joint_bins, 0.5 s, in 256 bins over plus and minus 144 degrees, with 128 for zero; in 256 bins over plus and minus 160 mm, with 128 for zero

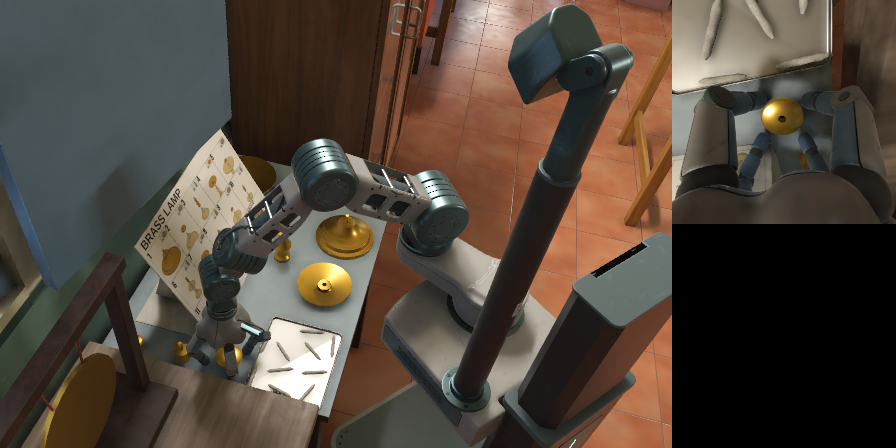R joints -16 -58 52 93 0 34 -1, 336 451 18, 0 0 -100, 26 97 0, 68, tips 0 -43 157, 43 0 157, 0 44 157, -43 0 157. Torso joints 571. Base. Camera -376 748 1217, 55 -43 -72, -56 -83 7

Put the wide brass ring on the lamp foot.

128 128 128 128 128 128 128 109 128 128 129 128 128 128 128 128 128 128 128 128 128 128 128 128
